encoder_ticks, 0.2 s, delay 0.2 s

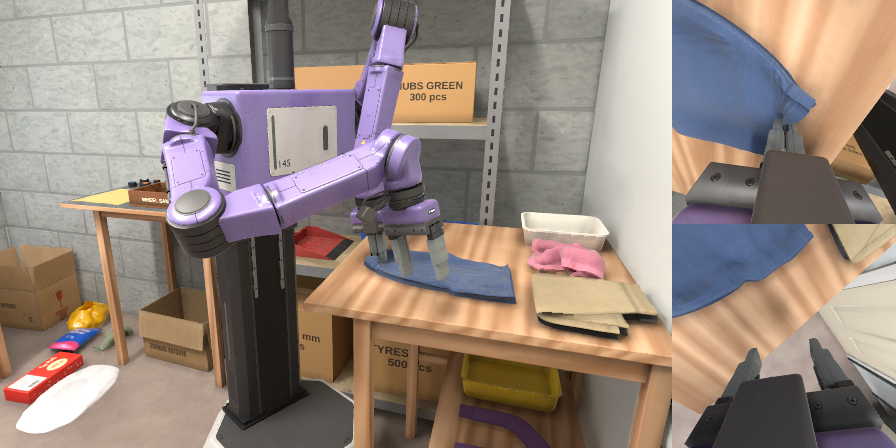R joints 60 26 117 104 -84 -117 15, 507 -35 88, 23 13 -97, 97 -1 23, 70. L joints 146 -12 39 138 -56 -29 48, 276 100 18, 6 17 -98, -85 -50 -14, 6. Torso joints 708. Base. Camera 975 -654 393, -72 64 -28, 66 75 -1
2728,2344,3384,3229,1094,712,2216,70,3707,1912,2486,3613,1416,1716,2600,6,708,0,0,2048

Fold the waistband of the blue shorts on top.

2729,2342,3384,3227,1095,711,2216,70,3709,1919,2484,3614,1420,1708,2594,6,708,0,0,2048
